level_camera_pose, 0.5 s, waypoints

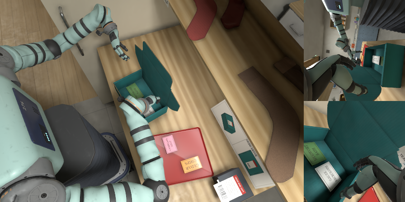R 3 787 313, 0 100 0, 74 0 67, 72, tips 12 -3 105, 18 81 105, 3 81 105. L -111 715 558, 60 78 -18, -10 31 95, 60, tips 12 -3 105, 18 -76 105, 3 -76 105. Base. Camera 912, 2 92 40, 100 -2 0
R501697328500600500574500567072t500500500i500500500m500500500 L472679389560578482490531595060t500500500i500500500m500500500 B500500500

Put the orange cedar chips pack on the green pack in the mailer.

R524698296500600500520500598072t500499500 L472679389560578482490530595061m500499500
